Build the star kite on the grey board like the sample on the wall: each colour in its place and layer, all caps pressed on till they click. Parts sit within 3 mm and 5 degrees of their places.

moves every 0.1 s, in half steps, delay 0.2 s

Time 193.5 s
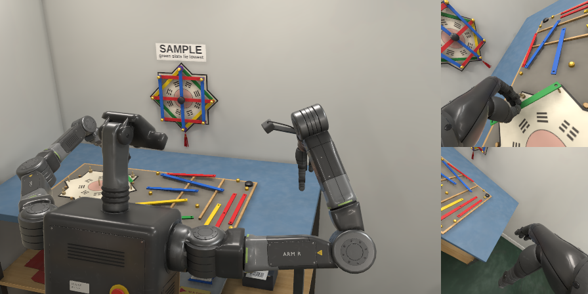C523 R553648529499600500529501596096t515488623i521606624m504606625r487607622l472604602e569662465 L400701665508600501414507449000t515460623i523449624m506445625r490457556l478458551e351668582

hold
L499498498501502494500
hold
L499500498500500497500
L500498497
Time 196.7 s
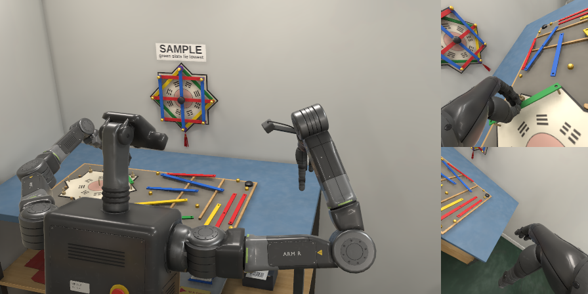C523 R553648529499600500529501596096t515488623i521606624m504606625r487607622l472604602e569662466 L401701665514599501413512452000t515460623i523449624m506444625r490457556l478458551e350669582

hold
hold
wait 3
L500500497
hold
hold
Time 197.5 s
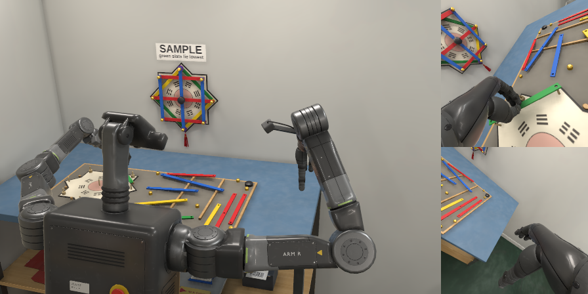C523 R553648529499600500529501596096t515488623i521606624m504606625r487607622l472604602e569662466 L400701665514599501413512452000t515460623i523449624m506444625r490457556l478458551e350669582

hold
L499500498500500497500
L497500500498500494500
L497502500498500494500
L499502498498500494500
L499502498498500494500
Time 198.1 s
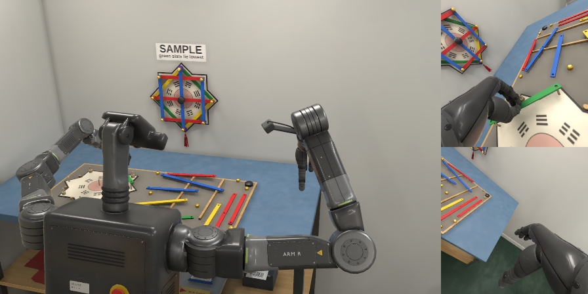C523 R553648529499600500529501596096t515488623i521606624m504606625r487607622l472604602e569662466 L400702665515599501414514452000t515460623i523449624m506444625r490457556l478458551e350670582

L496500498498500494500
L499502498
L499506498
L499510498
L499512498
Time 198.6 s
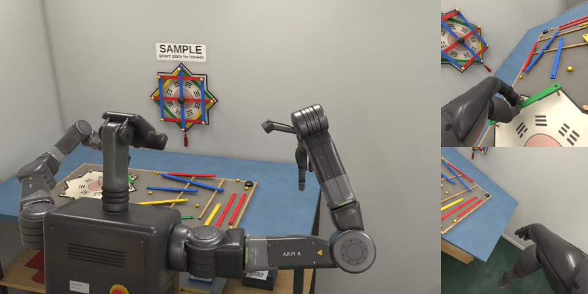C523 R553648529499600500529501596096t515488623i521606624m504606625r487607622l472604602e569662466 L400703665520598499414517451000t515460623i523449624m506444625r490457556l478458551e350671582

L499510498
L499514498500500500500
L499520498
L499524498
L499528498
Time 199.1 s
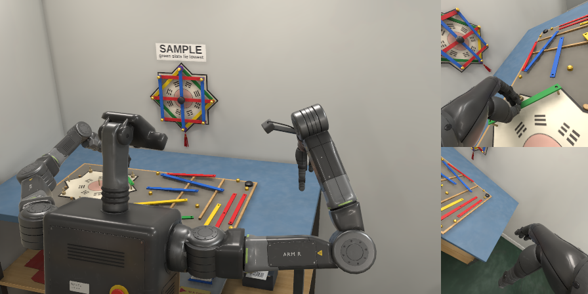C523 R553648529499600500529500596096t515488623i521606624m504606625r487607622l472604602e569662466 L400704665520598500414518451000t515459623i523449624m506444625r490457556l478458551e350672582

L499532498
hold
L500532500
L500532500
hold
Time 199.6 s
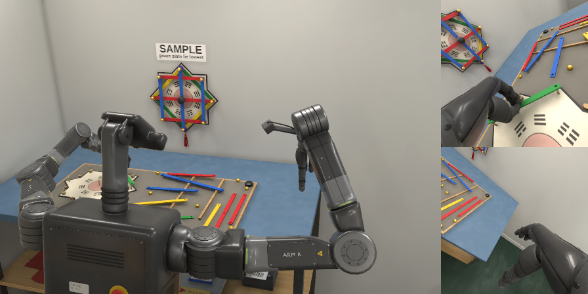C523 R553648529499600500529500596096t515488623i521606624m504606625r487607622l472604602e569662466 L400704665521598501415519451000t515458622i523449624m506442626r490457556l478458551e350672582

hold
L500522500
L500512500
L500500500
L500490500
L499482498
L498478497
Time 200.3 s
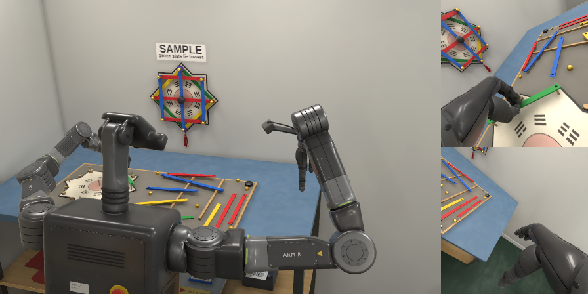C523 R553649529499600500529501596096t515488623i521606624m504606625r487607622l472604602e569663466 L401704665520598499414517451000t515459623i523449624m506444625r490457556l478458551e351672582

hold
L498496497
L499502498
hold
hold
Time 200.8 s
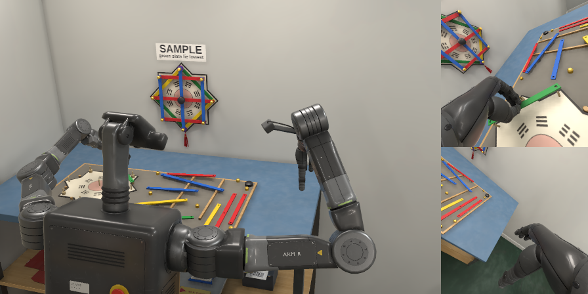C523 R553648529499600500529500596096t515488623i521606624m504606625r487607622l472604602e569662466 L400701665520598499414517451000t515460623i523449624m506445625r490457556l478458551e350671582

hold
L499500498500502497500
L496500498499502496500
L496502498499502496500
L496502498499502496500
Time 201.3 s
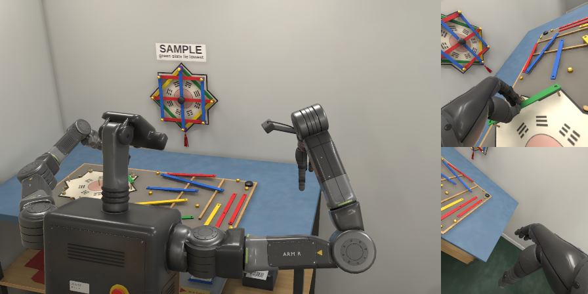C523 R553648529499600500529500596096t515488623i521606624m504606625r487607622l472604602e569662466 L400702665521598499414518452000t515460623i523449624m506444625r490457556l478458551e351671582

L496502498498502494500
L497502500
L499504498499502498500
L500508497
L499510498
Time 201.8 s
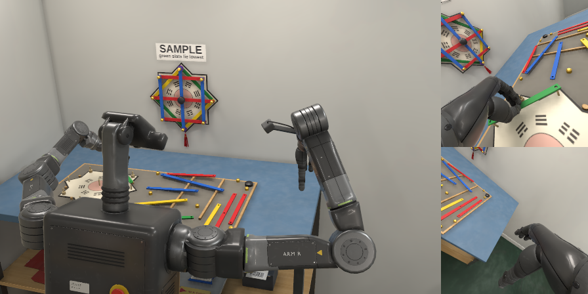C523 R553648529499600500529501596096t515488623i521606624m504606625r487607622l472604602e569662466 L400702665525597498414521453000t515460623i523449624m506444625r490457556l478458551e351672583

L499510498
L499510498
L499510498
L499510498
L499510498
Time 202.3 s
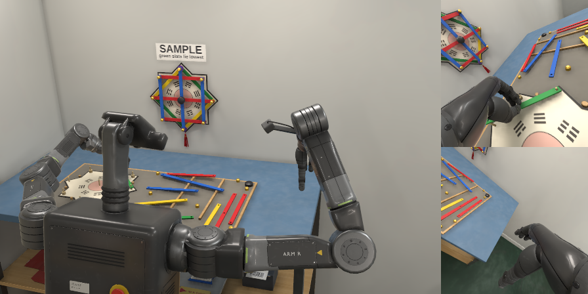C523 R553648529499600500529501596096t515488623i521606624m504606625r487607622l472604602e569662466 L400706665525597497414521454000t515460623i523449624m506444625r490457556l478458551e352673583

L499512498
L499516498
hold
L499516498
hold
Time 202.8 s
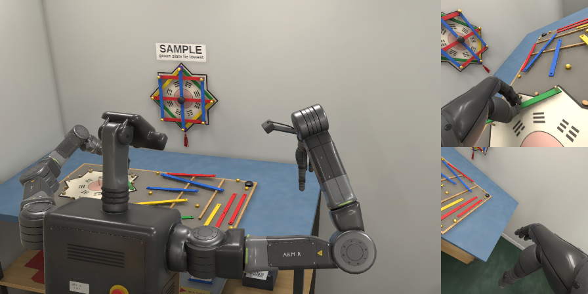C523 R553648529499600500529500596096t515488623i521606624m504606625r487607622l472604602e569662466 L400706665525597498414521454000t515460623i523449624m506444625r490457556l478458551e352674583

hold
L499512498
L499508498
L499504498
L499502498
L498500497
hold
L496502495
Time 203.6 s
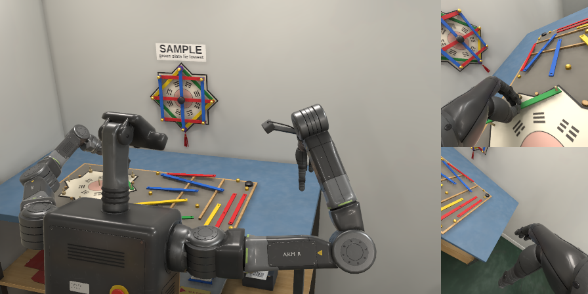C523 R553648529499600500529501596096t515488623i521606624m504606625r487607622l472604602e569662466 L400706665525597498414521454000t515460623i523449624m506444625r490457556l478458551e352674583

hold
hold
L499502498
L500502500
hold
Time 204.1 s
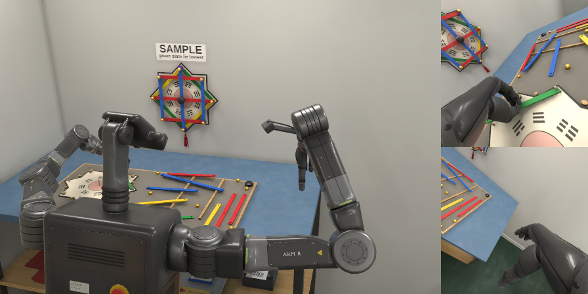C523 R553648529499600500529501596096t515488623i521606624m504606625r487607622l472604602e569662466 L400706665525597498414521454000t515460623i523449624m506444625r490457556l478458551e351674582

L503502500
L503504500
hold
L499504498
hold
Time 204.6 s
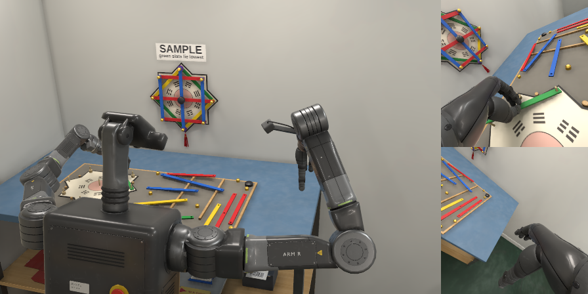C523 R553648529499600500529500596096t515488623i521606624m504606625r487607622l472604602e569662466 L400706665525597498414521453000t515460623i523449624m506444625r490457556l478458551e352674583

L498506497
L498508497
L498510497
L499514498
L499516498
hold
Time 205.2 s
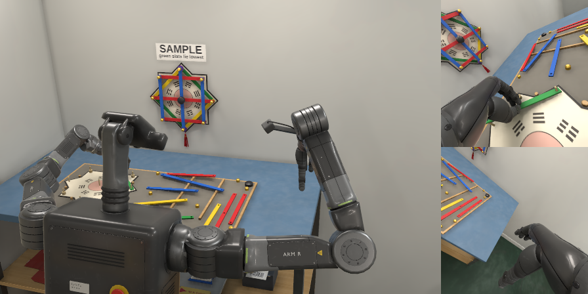C523 R553648529499600500529500596096t515488623i521606624m504606625r487607622l472604602e569662466 L400706665525597498414521454000t515460623i523449624m506444625r490457556l478458551e352674583

hold
L499512498
L499508498
L499504498
L499502498
L496500498
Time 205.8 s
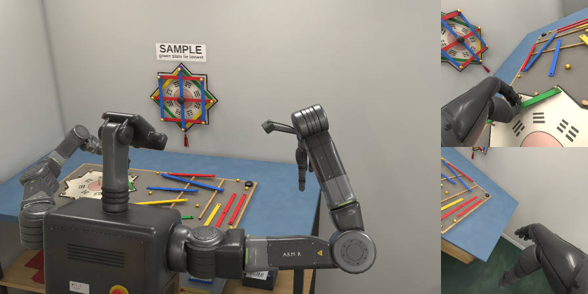C523 R553648529499600500529501596096t515488623i521606624m504606625r487607622l472604602e569662466 L400706665525597498414521454000t515460623i523449624m506444625r490457556l478458551e352674583

hold
L493502498
hold
hold
L497502500
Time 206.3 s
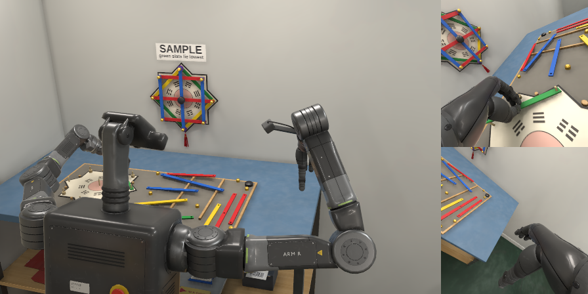C523 R553648529499600500529501596096t515488623i521606624m504606625r487607622l472604602e569662466 L400706665525597498414521454000t515459623i523449624m506444625r490457556l478458551e352674583

L498502501
L500502500
L500502500
L501504502
hold
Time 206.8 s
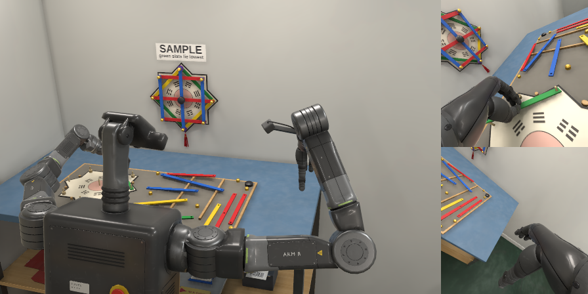C523 R553648529499600500529500596096t515488623i521606624m504606625r487607622l472604602e569662466 L400706665525597497414521454000t515459623i523449624m506444625r490457556l478458551e352674583

L503504500
L500504500
L499504498
L498504497e494496499
L498506497
L498508497
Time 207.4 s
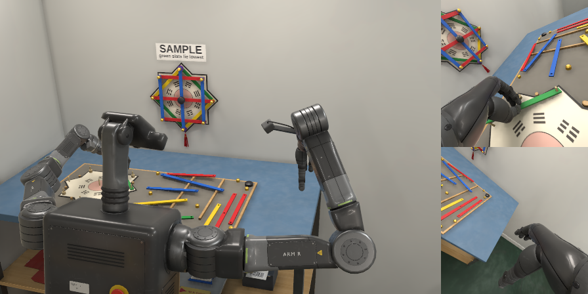C523 R553648529499600500529501596096t515488623i521606624m504606625r487607622l472604602e569662466 L400706665525597497414521454000t515460623i523449624m506445625r490457556l478458551e352673583

L498512497
L498514497
L499516498
L499516498
hold
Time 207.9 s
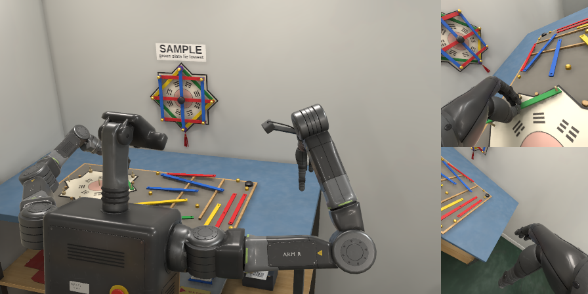C523 R553648529499600500529500596096t515488623i521606624m504606625r487607622l472604602e569662466 L400706665525597498414521454000t515460623i523449624m506444625r490457556l478458551e352673582

hold
L499512498
L499508498
L499504498
L498502497
hold
L496502495
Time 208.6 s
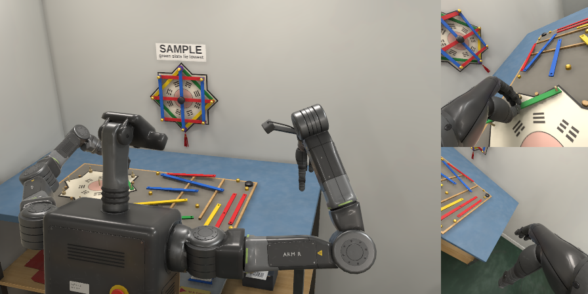C523 R553648529499600500529501596096t515488623i521606624m504606625r487607622l472604602e569662466 L400706665525597498414521454000t515460623i523449624m506444625r490457556l478458551e352673583

L494502495
hold
L496502495
L499502496
L500502497
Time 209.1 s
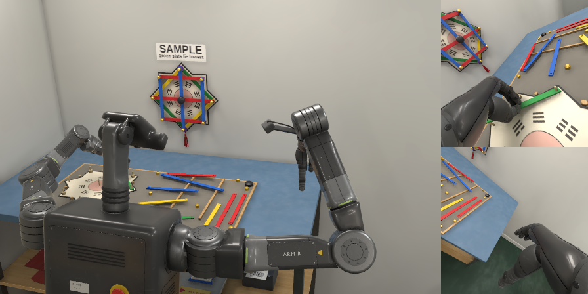C523 R553648529499600500529501596096t515488623i521606624m504606625r487607622l472604602e569662466 L400706665525597498414521454000t515459623i523449624m506444625r490457556l478458551e351673582

L502502499
L502502499
L503504500
hold
L503504500
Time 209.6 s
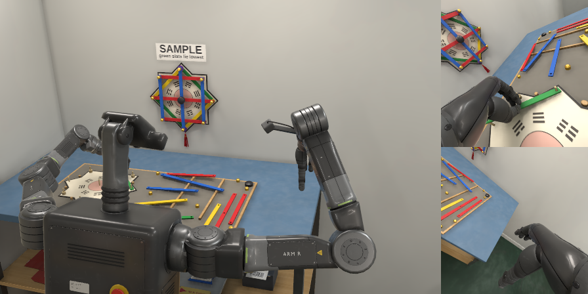C523 R553648529499600500529500596096t515488623i521606624m504606625r487607622l472604602e569662466 L400706665525597498414521454000t515460623i523449624m506444625r490457556l478458551e351673582

L502504499
hold
L499504498
L496506498
L496508498
L496512498
L499514498
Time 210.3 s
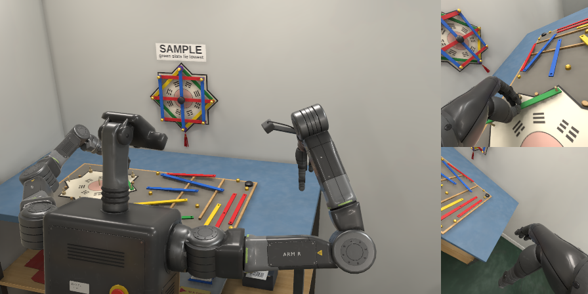C523 R553648529499600500529501596096t515488623i521606624m504606625r487607622l472604602e569662466 L400706665525597498414521454000t515460623i523449624m506444625r490457556l478458551e352673583

L499516498
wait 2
L499512498
L499508498
L497504500
L497502500
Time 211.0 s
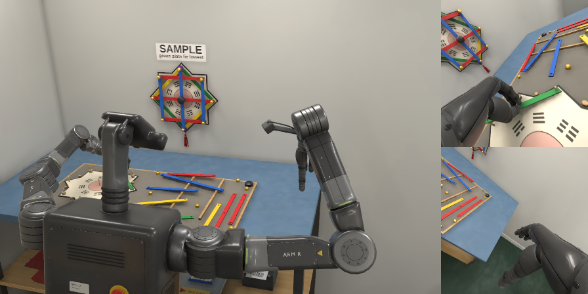C523 R553648529499600500529501596096t515488623i521606624m504606625r487607622l472604602e569662466 L400706665525597498414521454000t515460623i523449624m506444625r490457556l478458551e352673583

L496500498
hold
hold
L494502499
L493502498
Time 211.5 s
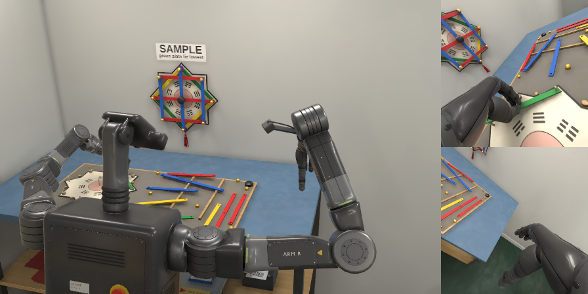C523 R553648529499600500529501596096t515488623i521606624m504606625r487607622l472604602e569662466 L400706665525597497414521454000t515460623i523449624m506444625r490457556l478458551e352673583

hold
hold
L498502501
hold
L500502500
L501502502
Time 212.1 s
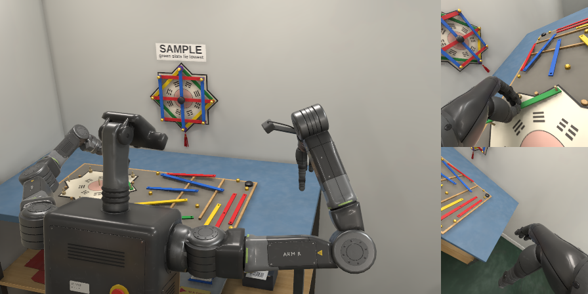C523 R553648529499600500529500596096t515488623i521606624m504606625r487607622l472604602e569662466 L400706665525597497414521454000t516459623i523449624m506444625r490457556l478458551e352673583

hold
L502504503
hold
L501504502
L499504498
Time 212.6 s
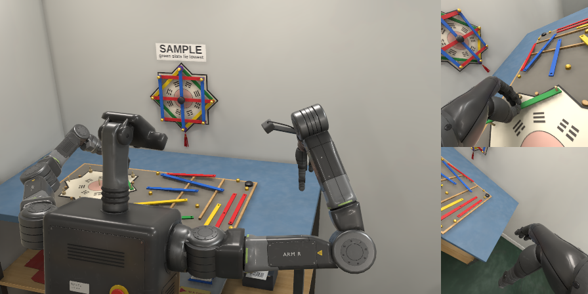C523 R553648529499600500529500596096t515488623i521606624m504606625r487607622l472604602e569662466 L400706665525597497414521454000t516460623i523449624m506445625r490457556l478458551e353673583

hold
hold
L498504497
L498506497
L498508497
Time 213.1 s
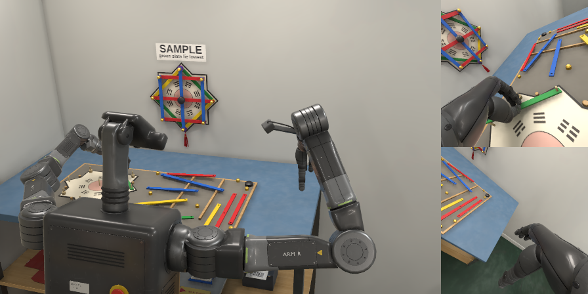C523 R553648529499600500529501596096t515488623i521606624m504606625r487607622l472604602e569662466 L400706665525597497414521454000t516460623i523449624m506445625r490457556l478458551e353673583

L499510496
L500514497
L499516498
hold
hold
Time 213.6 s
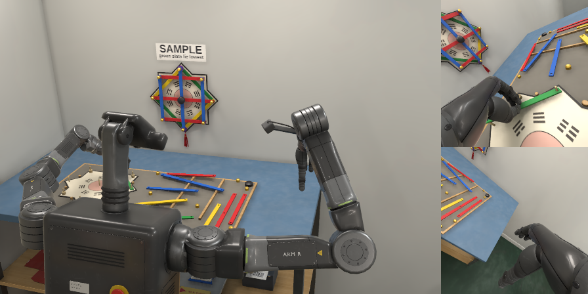C523 R553648529499600500529500596096t515488623i521606624m504606625r487607622l472604602e569662466 L400706665525597498414521453000t516460623i523449624m506444625r490457556l478458551e352674583

hold
L499512498
L499508498
L499504498
L500502497
L499500496
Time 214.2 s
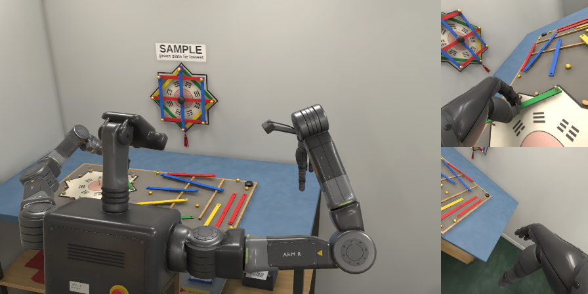C523 R553648529499600500529501596096t515488623i521606624m504606625r487607622l472604602e569662466 L400706665525597498414521454000t516460623i523449624m506444625r490457556l478458551e352674583

hold
L496502495
hold
L496502495
L496502495
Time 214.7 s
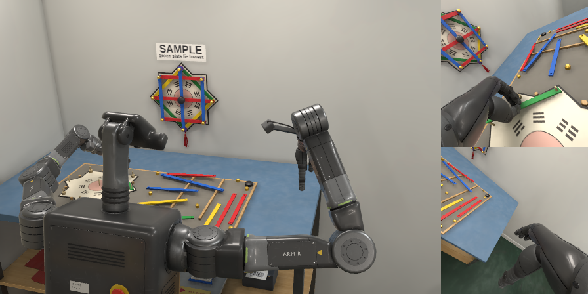C523 R553648529499600500529501596096t515488623i521606624m504606625r487607622l472604602e569662466 L400706665525597498414521454000t516459623i523449624m506444625r490457556l478458551e351674582

L498502494
L499502496
L500502497
L502502499
L504502499
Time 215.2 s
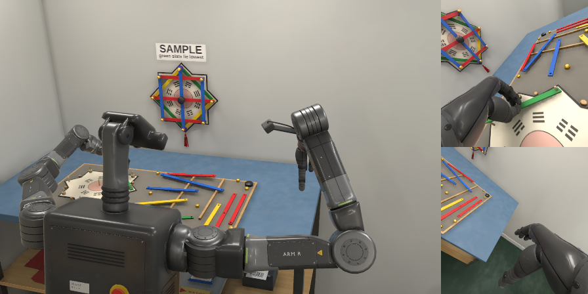C523 R553648529499600500529501596096t515488623i521606624m504606625r487607622l472604602e569662466 L400706664525597498414521454000t515459623i523449624m506444625r490457556l478458551e351674582

hold
L504504499
hold
hold
L502504499
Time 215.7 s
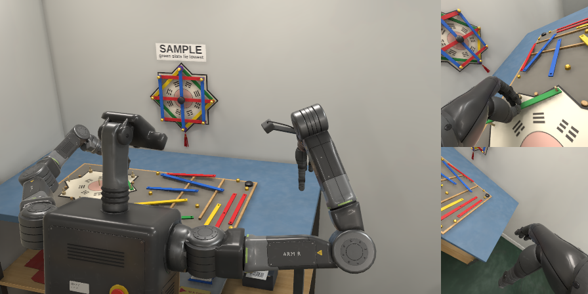C523 R553648529499600500529500596096t515488623i521606624m504606625r487607622l472604602e569662466 L400706665524597498414521453000t515460623i523449624m506445625r490457556l478458551e352674582

L500504500
hold
L499504498
L497506500
L497508500
L499510498
L499514498
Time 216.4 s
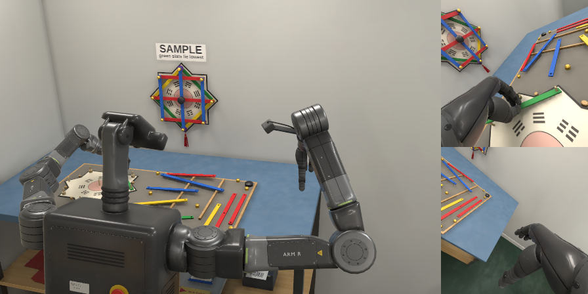C523 R553648529499600500529501596096t515488623i521606624m504606625r487607622l472604602e569662466 L400706665525597498414521454000t516460623i523449624m506444625r490457556l478458551e352674583

L500516500
hold
hold
hold
L499510498t501493498
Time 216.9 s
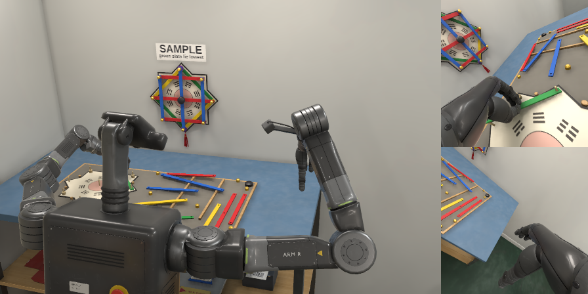C523 R553648529499600500529500596096t515488623i521606624m504606625r487607622l472604602e569662466 L400706665525597498414521454000t516460623i523449624m506444625r490457556l478458551e352674583

L499504498m500506498
L499496498500500500500
L499492498
L500490497502500503500t500498498i500497500m500502498r500501502l500501501
L502490496503498508500t499506500i501491501m500495499r500502506l501502505
L504492495507496512500t499512501i501488501m500490500r500503507l501503506
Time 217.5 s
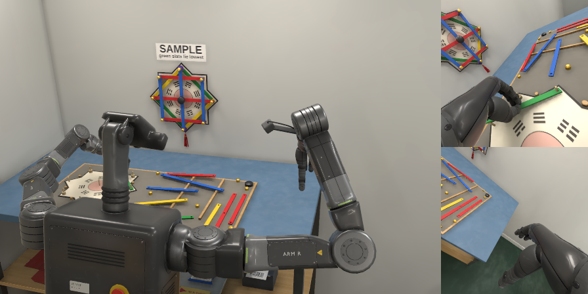C523 R553648530499600499529501596096t515488623i521606624m504606625r487607622l472604602e569662466 L400706665524597498414521454000t516460623i523449624m506444625r490457556l478458551e351674582

L504494495507496517500t499512502i500488501m500490501r500501507l501502506e486488495
L504494495507496520500
L505494496507496520500r500499503
L506496495508496521500l500500502
L506496495508498521500
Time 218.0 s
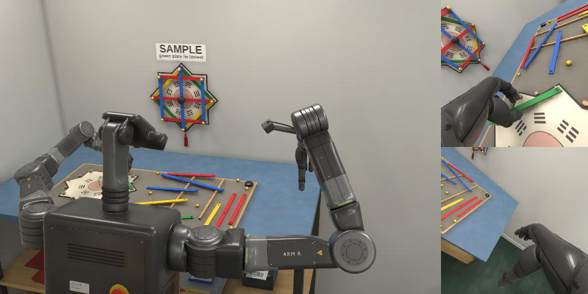C523 R553648529499600500529501596096t515488623i521606624m504606625r487607622l472604602e569662466 L401704664509599504413510451023t515472625i523434625m507434625r490460565l479461558e348671581

L505496496507498520500
L503496498507498517500
L505496496505498514500
L502496496503500508500
L500498497501500504500
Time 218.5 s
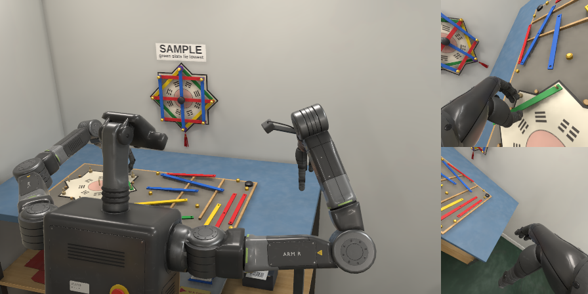C523 R553648529499600500529501596096t515488623i521606624m504606625r487607622l472604602e569662466 L401704664494599510413500450023t515473625i523434625m507434625r490459566l479461560e348668581

L499500498
L499500498
hold
hold
L499504498
L499510498
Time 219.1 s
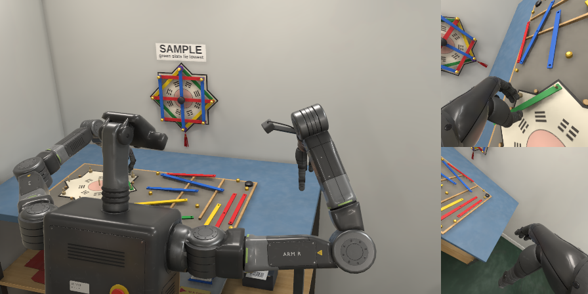C523 R553648529499600500529501596096t515488623i521606624m504606625r487607622l472604602e569662466 L402704664491599511414498450023t515473625i523434625m507434625r490459566l479461560e348668581

L499512498
L496512498503502500500
L498510497
L499508498e500498500
hold
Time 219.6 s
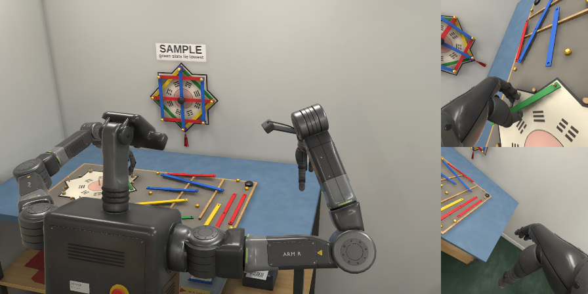C523 R553648529499600500529501596096t515488623i521606624m504606625r487607622l472604602e569662466 L401707664491599512413498450023t515473625i523434625m507434625r490459566l479461560e348669581

hold
hold
Lt500496500i500502500m500503500
Lt500494500i500504500m500505500
Lt500494500m500505500
Lt500494500i500504500m500505500
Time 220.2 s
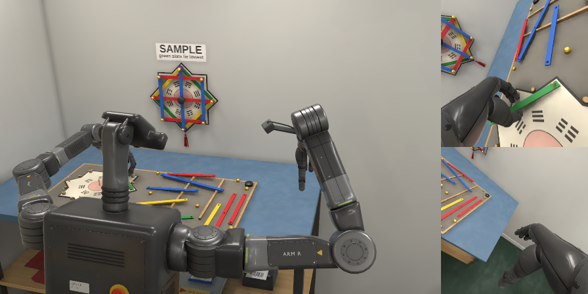C523 R553648529499600500529501596096t515488623i521606624m504606625r487607622l472604602e569662465 L401708664491599512413498451018t515470625i523436625m507436625r490459566l479461560e347669581

Lt500495500i500504500m500505500
Lt500499499i500504500m500501499
Li500504500m500500499
Lt500496499i501500500m500503499
Lt501491498i500501499m499505499r500500499l500500499
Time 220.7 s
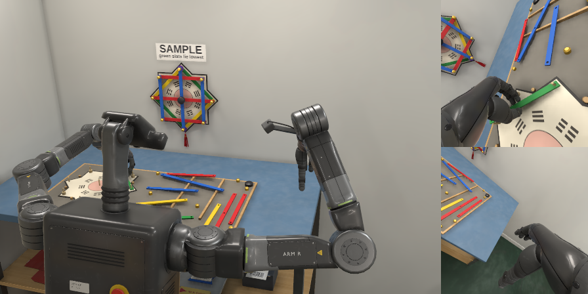C523 R553648529499600500529501596096t515488623i521606624m504606625r487607622l472604602e569662465 L401708664491599512413498451012t515467625i523441625m507440626r490459566l479461560e347669581

Lt501487497i499503498m499506498r500500497l501500497
Li499504499
L499500498m500506498r500500497l501499497
Lm500506498r500500497l501500497
Lt501492498i500502499m500504499
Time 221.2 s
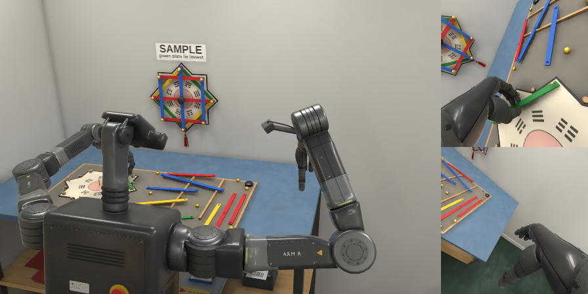C523 R553648529499600500529501596096t515488623i521606624m504606625r487607622l472604602e569662465 L401707664491599512413498451008t514464625i523442625m506441625r490459563l479461557e347669581

Lr499500497l500500498
hold
L497500500
L497498500r500499499l500499499
hold
L496498498500498497500
L495498496501498494500
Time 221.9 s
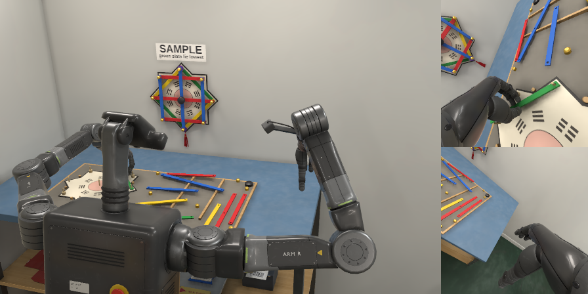C523 R553648529499600500529501596096t515488623i521606624m504606625r487607622l472604602e569662465 L401707664491599512413498451007t515464625i524442624m506442625r490459559l479460554e347668581

L495498496502498493500t501492498m500505498
L495496496504498495500t501495498i499501500m500504498r500499499l500499499
L495496496504498495500r500499498
L495498496502500493500i500501500l500499499
L495498496502500493500r500499498l500499499
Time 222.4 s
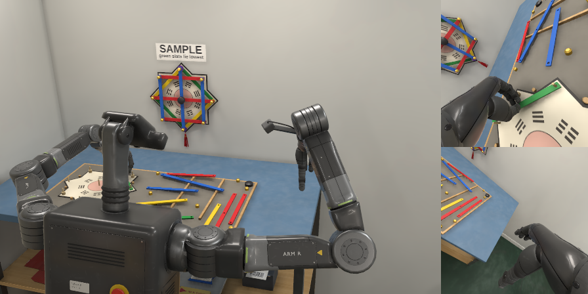C523 R553648529499600500529501596096t515488623i521606624m504606625r487607622l472604602e569662465 L401707664495599513414502450000t515457623i523444624m507442625r490458559l478459553e345669580

L496498498502498493500
L496498498504498495500
L496498498
L496498498500500497500
hold
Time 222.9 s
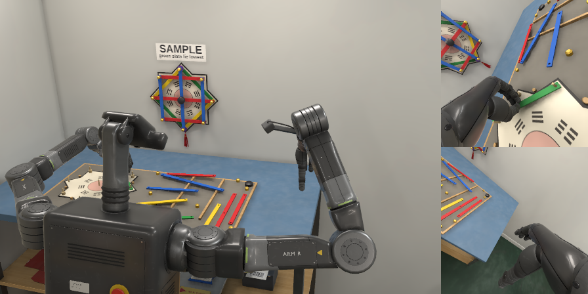C523 R553648529499600500529501596096t515488623i521606624m504606625r487607622l472604602e569662465 L401707664500599516414508449000t515457622i523444624m507441626r490457556l478458551e342671578

hold
hold
Lt500497499
Lt500502500i500498500m499503498r500501502l501501501
Lt500510501i500493501m500497499r500502506l501501503
Lt500515502i500491501m500494499r500502505l500502504
